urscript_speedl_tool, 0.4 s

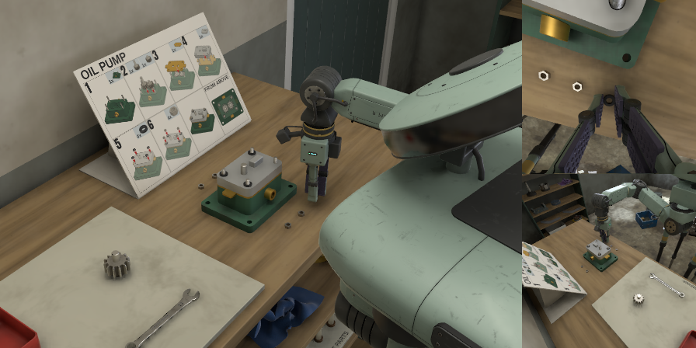R 122 813 1103, 0 100 0, 29 0 96, 15. Base. Camera 848, 1 57 82, 100 -1 0

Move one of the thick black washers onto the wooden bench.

speedl(in_tool([0.000, 0.000, 0.036, 0.00, 0.00, 0.00]), a=5)
rq_move(255)
set_base([0.000, 0.000, 0.000])
